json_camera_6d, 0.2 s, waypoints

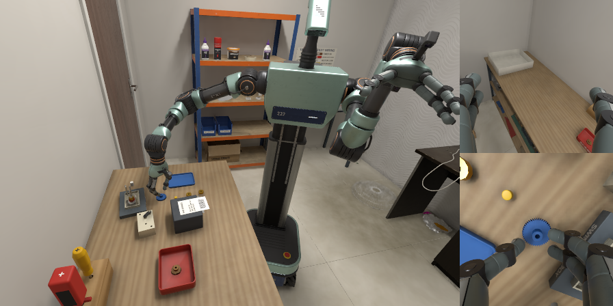R -312 165 1004, -7 87 49, -58 36 -73, 27, tips 0 -22 146, 12 22 147, -12 21 147. L 334 -97 419, -43 69 -59, -90 -34 25, 126, tips 0 75 145, 12 -74 147, -12 -74 147. Base. Camera 724, 5 -85 -52
{"right": {"position": [-0.312, 0.165, 1.004], "rotation": [0.811, 0.338, -0.477, -0.580, 0.364, -0.729], "gripper": 0.027, "thumb": [0.000, -0.022, 0.146], "index": [0.012, 0.022, 0.147], "middle": [-0.012, 0.021, 0.147]}, "left": {"position": [0.334, -0.097, 0.419], "rotation": [0.027, -0.638, -0.770, -0.904, -0.344, 0.253], "gripper": 0.126, "thumb": [0.000, 0.075, 0.145], "index": [0.012, -0.074, 0.147], "middle": [-0.012, -0.074, 0.147]}, "base": [0.000, 0.000, 0.000]}

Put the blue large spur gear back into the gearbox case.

{"right": {"position": [-0.312, 0.168, 1.006], "rotation": [0.811, 0.338, -0.477, -0.580, 0.363, -0.729], "gripper": 0.027, "thumb": [0.000, -0.023, 0.146], "index": [0.012, 0.021, 0.147], "middle": [-0.012, 0.021, 0.147]}, "left": {"position": [0.334, -0.097, 0.420], "rotation": [0.028, -0.638, -0.770, -0.904, -0.345, 0.253], "gripper": 0.126, "thumb": [0.000, 0.075, 0.145], "index": [0.012, -0.074, 0.147], "middle": [-0.012, -0.074, 0.147]}, "base": [0.000, 0.000, 0.000]}
